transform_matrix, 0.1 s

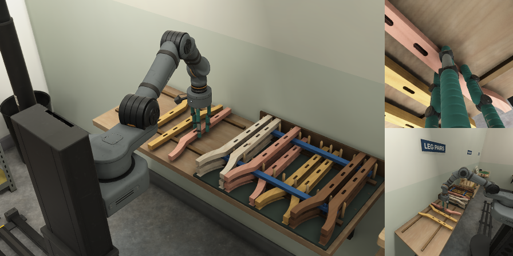R 624 151 30, -1 0 -100, 4 -100 0, 44. Base. Camera -531 -949 1159, 58 58 -57, 68 -73 -5
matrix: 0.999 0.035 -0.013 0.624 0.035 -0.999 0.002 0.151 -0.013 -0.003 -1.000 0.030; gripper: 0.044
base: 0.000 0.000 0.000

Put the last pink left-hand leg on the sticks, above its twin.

matrix: 0.999 0.035 -0.009 0.624 0.035 -0.999 0.001 0.151 -0.009 -0.001 -1.000 0.036; gripper: 0.032
